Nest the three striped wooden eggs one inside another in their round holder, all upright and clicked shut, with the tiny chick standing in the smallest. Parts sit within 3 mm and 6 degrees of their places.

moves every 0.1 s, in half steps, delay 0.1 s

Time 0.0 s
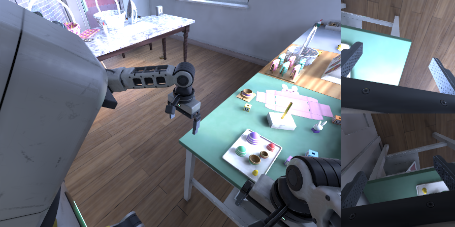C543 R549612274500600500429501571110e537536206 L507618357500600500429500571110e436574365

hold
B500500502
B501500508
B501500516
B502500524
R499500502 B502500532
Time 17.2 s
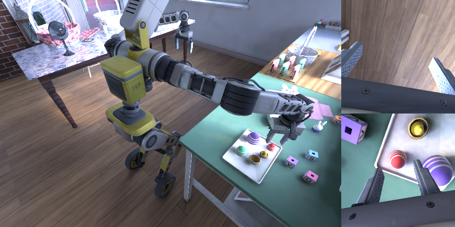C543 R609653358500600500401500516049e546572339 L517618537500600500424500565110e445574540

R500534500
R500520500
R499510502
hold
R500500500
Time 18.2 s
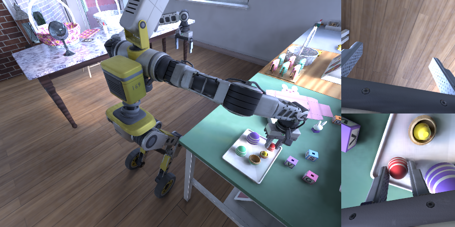C543 R609659358500600500401500516031e547573339 L517618537500600500424500565110e445574540

R499490497
R496476495
R482456484
R466444471
R455446462
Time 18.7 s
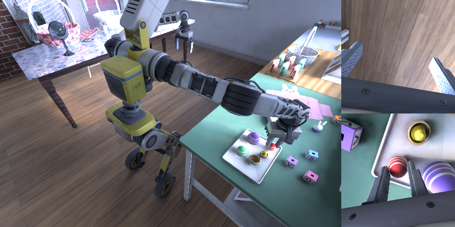C543 R606653355500600500401500516029e541569336 L517618537500600500424500565110e445574540

R452460460e444476476
R461476468
R473490478
R488498490
hold
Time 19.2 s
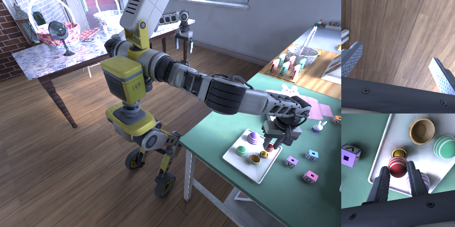C543 R596645348500600500401500516029e531564333 L517618537500600500424500565110e445574540

R500500500
hold
hold
R500510500
R500520500
R500532500
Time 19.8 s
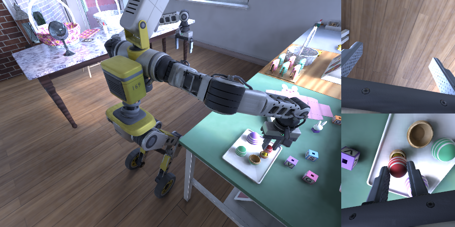C543 R596647348499600500401499516029e532565333 L517618537500600500424500565110e445574540

R501536498
R501530498
R500520500
R499514502
R500514500
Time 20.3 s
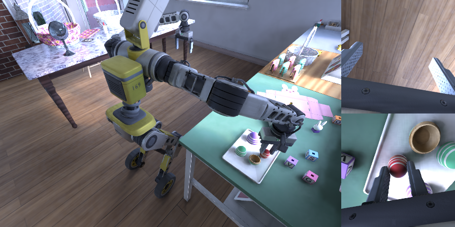C543 R596654347500600500401500516029e534567333 L517618537500600500424500565110e445574540

R500514500
R500516500
hold
R500512500
R498496499
R495474497
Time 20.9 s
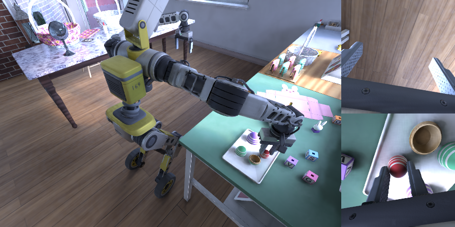C543 R596654347500600500401500516029e534567333 L517618537500600500424500565110e445574540

R482448491
R467436484
R454448475
R448466474
R455482478
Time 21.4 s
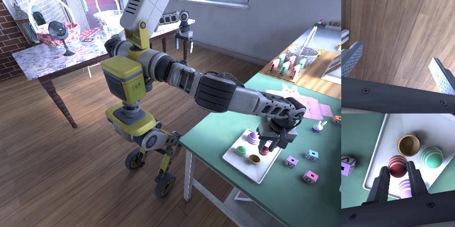C543 R587642343500600500401500516029e522560331 L517618537500600500424500565110e445574540

R469492485
R487498491
hold
hold
hold
R500520500
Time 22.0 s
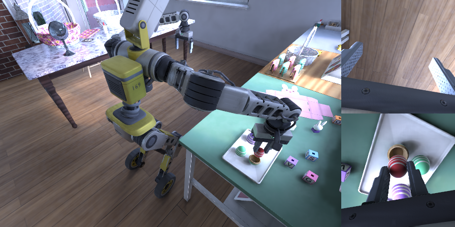C543 R583641341500600500401500516029e517559330 L517618537500600500424500565110e445574540

R500540500500498500500
R500550500
R500548500
R500538500
R500524500498500499512
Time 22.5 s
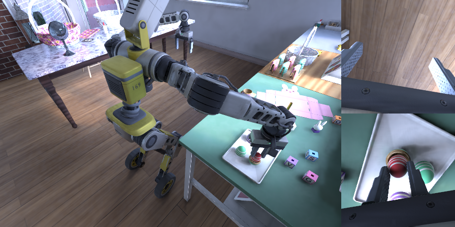C543 R583651341499600500401499515029e521562330 L517618537500600500424500565110e445574540

R500510500
hold
hold
R500498500
R499482502
R498464503500500500510
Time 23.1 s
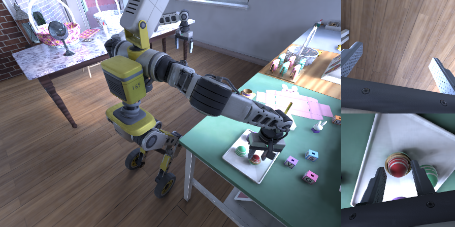C543 R583653341500600500401500515041e521562330 L517618537500600500424500565110e445574540

R490454512
R481456523500500500520
R468482539
R461512551
R464524546
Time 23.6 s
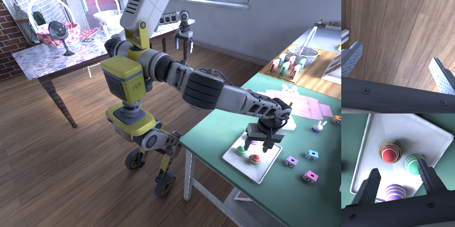C543 R578645347500600499401500515061e516557331 L517618537500600500424500565110e445574540

R474520533
R486510517
R496504507502500501500
R500500500
hold
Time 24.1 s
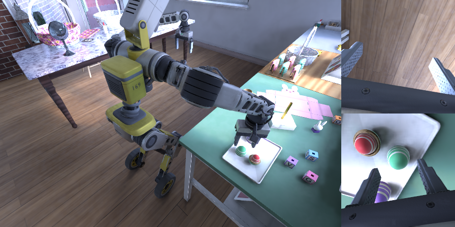C543 R573648353500600500401500515061e516557331 L517618537500600500424500565110e445574540

R500502500
R498516499
R498534499
R500544500
R500544500
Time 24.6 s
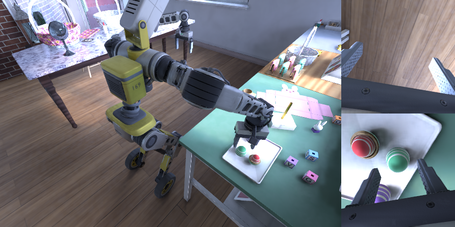C543 R573653353500600500401500515061e519559331 L517618537500600500424500565110e445574540

R500534500e514516497
R500520500
R500510500
hold
hold
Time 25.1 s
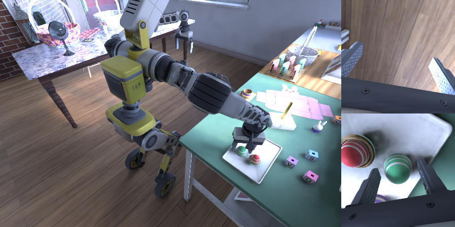C543 R573659353500600500401500515061e521561330 L517618537500600500424500565110e445574540

R500498500500502500460
R500498500500502500460
R500500500500500500460
R500502500500500500490
R500498500500500500490
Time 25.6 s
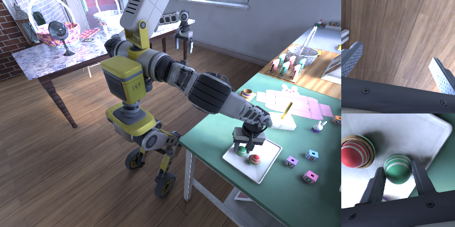C543 R573659353500600500401500516043e521561330 L517618537500600500424500565110e445574540

R500484500500500500490
R502466497
R509440489
R518426479
R532434461
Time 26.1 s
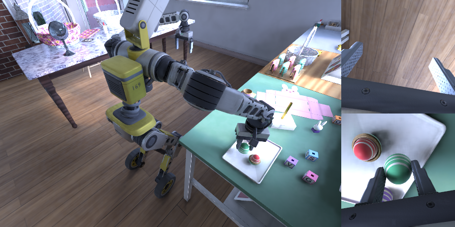C543 R575648351500600500401500516043e516558330 L517618537500600500424500565110e445574540

R543456447
R538478451
R526494467
R512500484
hold
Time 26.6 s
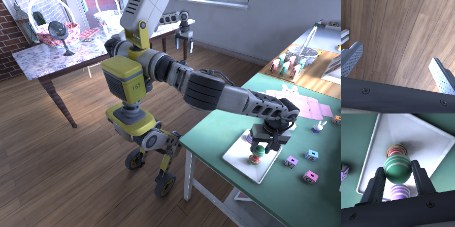C543 R583642341500600500401500516043e518559330 L517618537500600500424500565110e445574540

R501500498
hold
R500502500
R500514500
R500528500
R500542500
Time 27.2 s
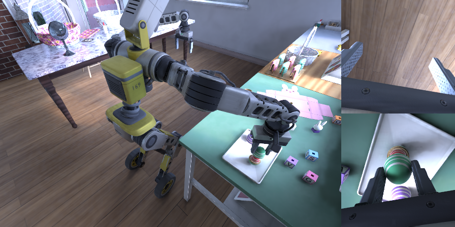C543 R583645341500600500401500516043e519560330 L517618537500600500424500565110e445574540

R500548500
R500538500
R500526500
R500518500
R500516500
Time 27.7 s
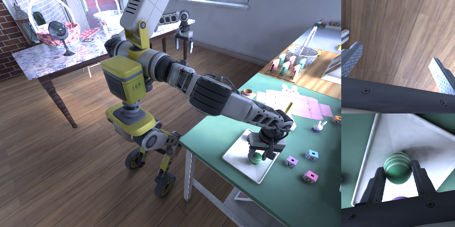C543 R583654340500600500401500516043e522563330 L517618537500600500424500565110e445574540

R500514500
R500516500
R500516500
R500512500
R502492501
R501468506
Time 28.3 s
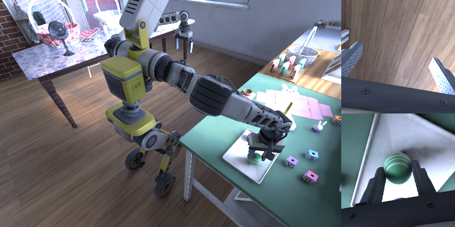C543 R583654341500600500401500516043e522563330 L517618537500600500424500565110e445574540

R506442525
R510434547
R520446572
R525462592
R525476602
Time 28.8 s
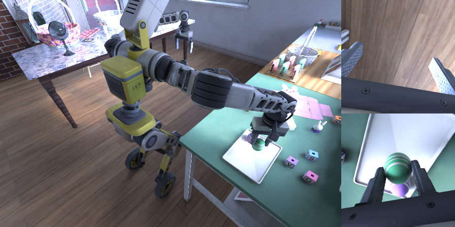C543 R587640355500600500401500516043e524559332 L517618537500600500424500565110e445574540

R526484604
R528488605
R529492604
R526496604e569540525
R526498604
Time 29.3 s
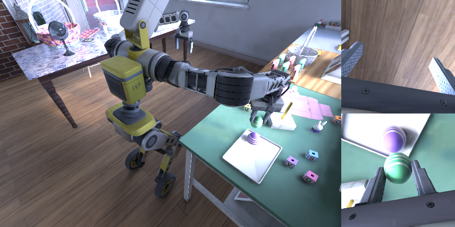C543 R594637383499600500401500516043e541564338 L517618537500600500424500565110e445574540

R528498605
R528500605
R528502605
R528502605
R528504605
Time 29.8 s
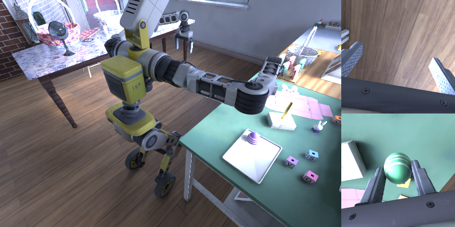C543 R602637411499600500401499516043e561584352 L517618537500600500424500565110e445574540

R528504605
R526506604
R526506604
R528506605e530536609
R528508605e523520609
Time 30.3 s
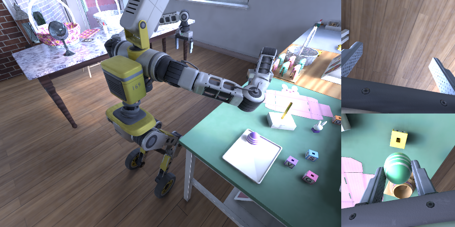C543 R609638439499600500401499516043e573601380 L517618537500600500424500565110e445574540

R527508600e514510604
R523508591e508502595
R518508568
R513506544
R507504519
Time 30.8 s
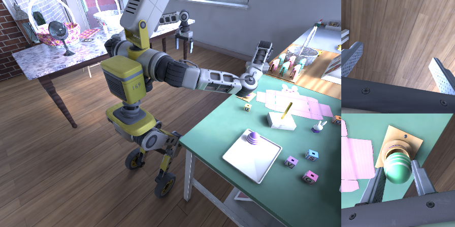C543 R615640459499600500401499516043e575602402 L517618537500600500424500565110e445574540

R501500506
R500500500
hold
R501504498
R500520496
R502538494
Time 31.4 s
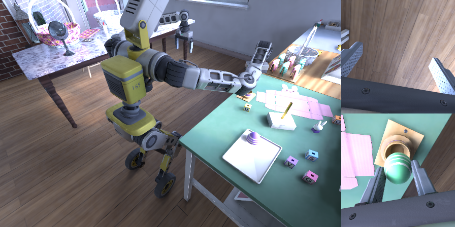C543 R615642460500600500401500516043e575603402 L517618537500600500424500565110e445574540

R500548496
R499550497
R500538500
R500524500500500500513
R500510500
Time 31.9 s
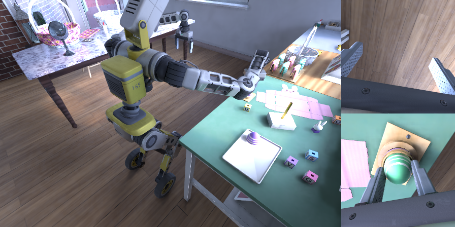C543 R615652459499600500401500516056e574607401 L517618537500600500424500565110e445574540

R500504500
hold
R500496500
R501482498
R499466494
R495450478
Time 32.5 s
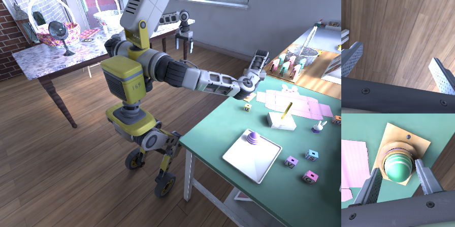C543 R615649459500600500401500516056e575606401 L517618537500600500424500565110e445574540

R489444455500500500503
R483454425
R477474402500500500504
R473490393
R473500390499500502503
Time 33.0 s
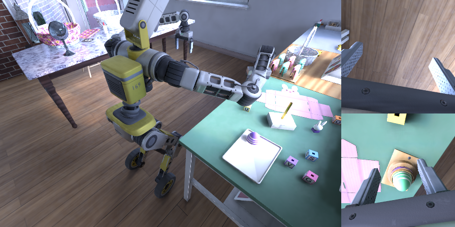C543 R610640439501600500401501516061e573602379 L517618537500600500424500565110e445574540

R474506391
R473510390499500502503
R472510392
R473512393502500501503
R474512391e438402430
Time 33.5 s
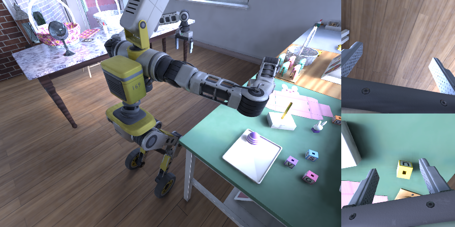C543 R603642410500600500401500516070e561583351 L517618537500600500424500565110e445574540

R474512391499500502500e436412445
R473514393e435422456
R473514393499500502503e438430467
R476512397e438448470
R477508405
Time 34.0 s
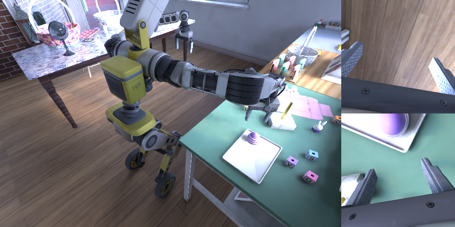C543 R596645381500600500401500516073e544563340 L517618537500600500424500565110e445574540

R484506428
R490502453
R495502478
hold
R500500500
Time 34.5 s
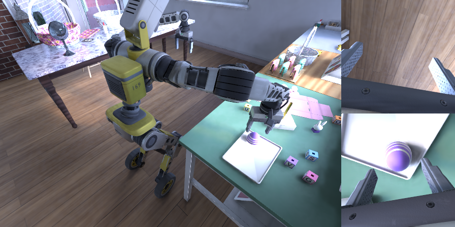C543 R593646370499600500401499516073e538559338 L517618537500600500424500565110e445574540

hold
R500502500
R500512500
R500524500
R500536500
R500544500
R498542499
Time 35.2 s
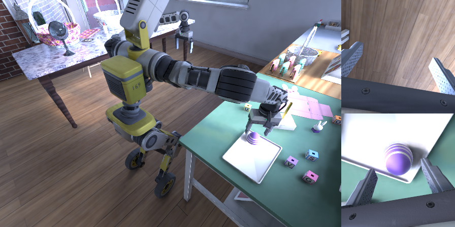C543 R593652370499600500401499516073e541562339 L517618537500600500424500565110e445574540

R500534500
R500522500
R500514500
hold
R500502500
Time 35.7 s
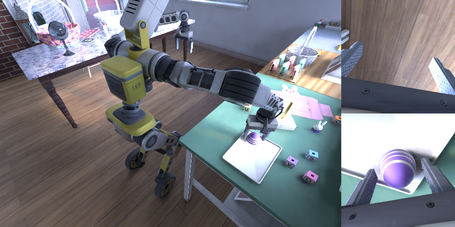C543 R593659370499600500401499516073e543564339 L517618537500600500424500565110e445574540

R500500500501500498460
R500500500501498498460
R500500500500498500460
R499502502499500502490
R499498502500500500490
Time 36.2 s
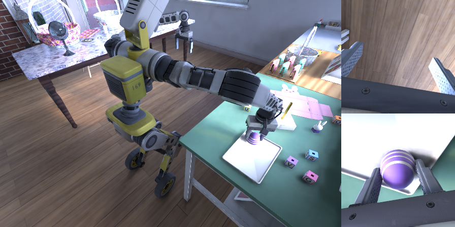C543 R593659370500600500401500515054e543563339 L517618537500600500424500565110e445574540

R501486503500500500490
R503468507
R508450529
R514440556
R521446579
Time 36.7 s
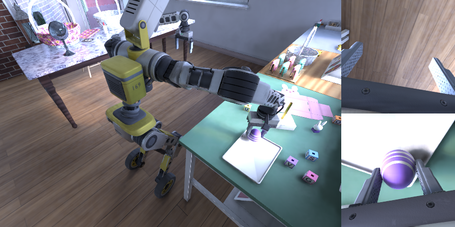C543 R594651374500600500401500515054e542562339 L517618537500600500424500565110e445574540

R524458593
R525468602
R525474606
R525480606
R525484606
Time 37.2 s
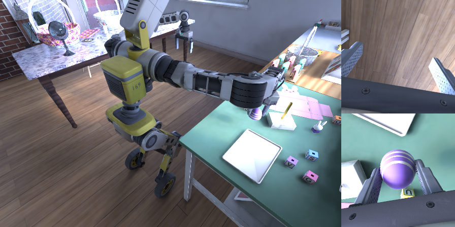C543 R600641400500600500401500515054e557577348 L517618537500600500424500565110e445574540

R527486607
R527486607
R527488607e549580602
R526492609
R526494609
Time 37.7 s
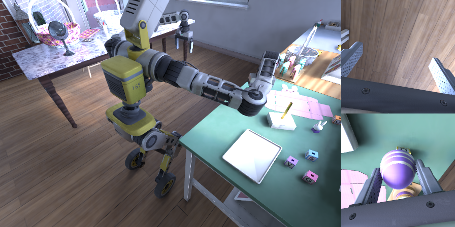C543 R608637428499600500401499515054e571600373 L517618537500600500424500565110e445574540

R524498608
R524500603
R523504595
R517506570
R511506545
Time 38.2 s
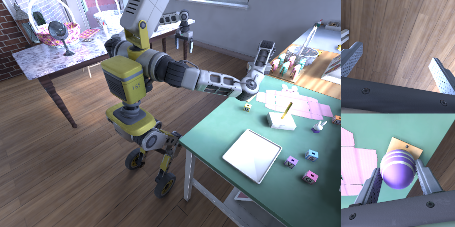C543 R614637455499600499401499515054e575603400 L517618537500600500424500565110e445574540

R508504521
R503502507
hold
hold
R501518498
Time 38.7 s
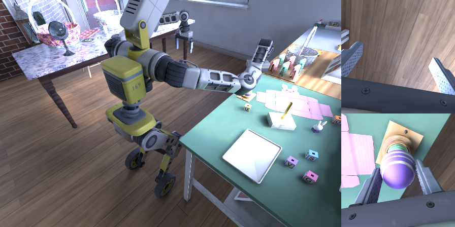C543 R615638459500600500401500515054e575603403 L517618537500600500424500565110e445574540

R501536498
R499552497
R500558500
R500548500
R500532500
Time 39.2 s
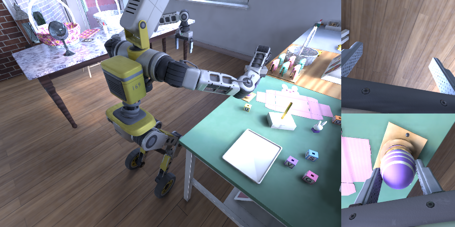C543 R615649459500600500401500515054e574608402 L517618537500600500424500565110e445574540

R500520500
R500516500
R500514500
R500518500
hold
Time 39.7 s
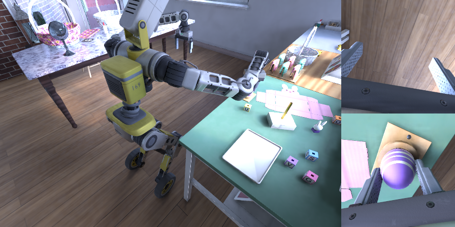C543 R615652459500600500401500515054e574609402 L516618537500600500424500565110e445574540

R500514500
R498508499
R498498499
R498492499
R500486500
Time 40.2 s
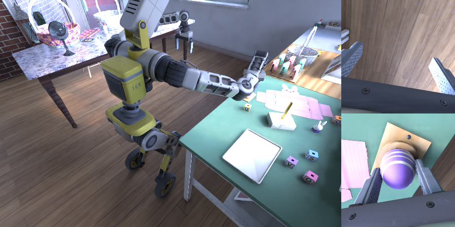C543 R615652459500600500401500515054e574609401 L517618537500600500424500565110e445574540

hold
R500494500
hold
hold
hold
R500506500
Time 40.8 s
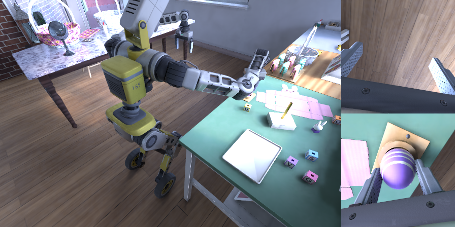C543 R615650459500600500401500515054e574608402 L517618537500600500424500565110e445574540

R500512500
R500512500
R500506500500500500518
R500502500
hold
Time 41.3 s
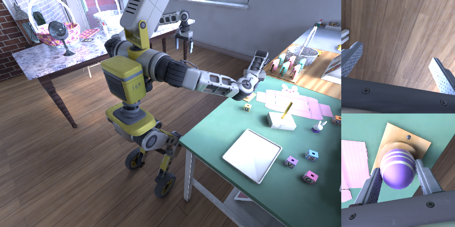C543 R615652459500600500401500515071e574609401 L517618537500600500424500565110e445574540

hold
R500498500
R500488500
R500472500500500500507
R500446500
R500426500500500500511
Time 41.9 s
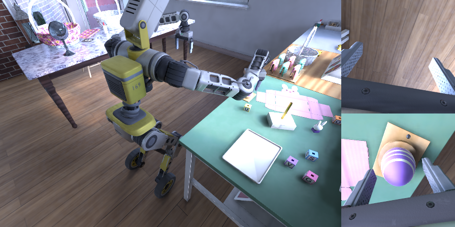C543 R615648459500600500401500515079e574607402 L517618537500600500424500565110e445574540

R502418501
R500422500e510456506
R500442500e507460500
R501464498e504472498
R501484498
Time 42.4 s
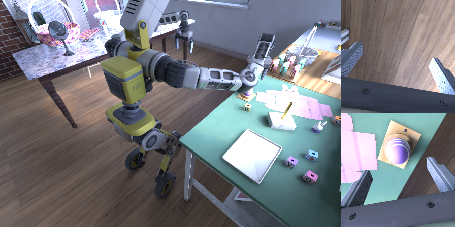C543 R615630459500600500401500515090e576597403 L517618537500600500424500565110e445574540

hold
hold
hold
hold
hold
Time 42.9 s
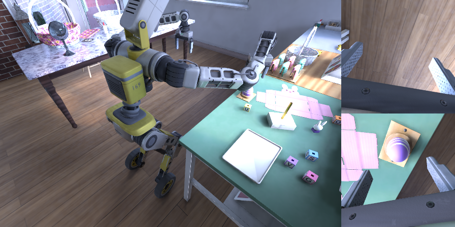C543 R615628459500600500401500515090e576597403 L517618537500600500424500565110e445574540

hold
hold
hold
hold
hold
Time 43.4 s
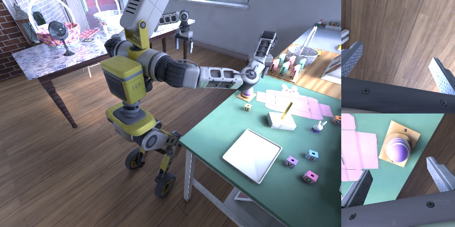C543 R615629459500600500401500515090e576597403 L517618537500600500424500565110e445574540

done
